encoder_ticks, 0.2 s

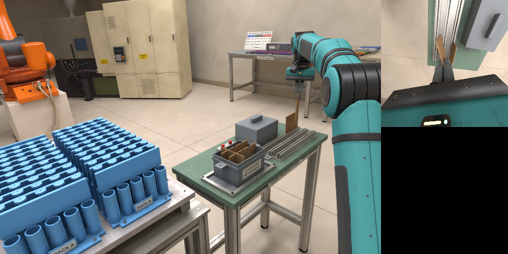R joints 74 26 63 0 90 17, 291 -824 192, 1 -2 -100, 100 -2 1, 2. Camera 211 357 536, 43 -82 -38, -90 -44 -8
2895,2341,2768,2050,3066,2239,2

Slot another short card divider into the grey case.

2866,2280,2853,2058,3033,2137,0
